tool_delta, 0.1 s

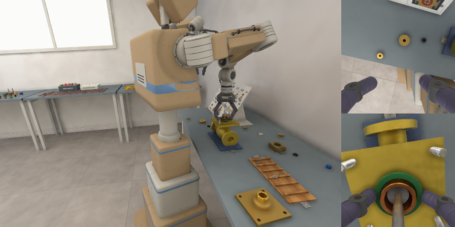R 284 361 895, 0 100 -1, -100 0 8, 50, tips 0 -33 146, 0 34 146. L 197 144 1198, 0 100 0, 38 0 -92, 50, tips 0 33 146, 0 -33 147. Base. Camera 504, -2 34 94, 100 5 0

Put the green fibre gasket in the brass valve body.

R500500500500500500486t500507498i500489498 L500500500500500500499i500500500 B500500500
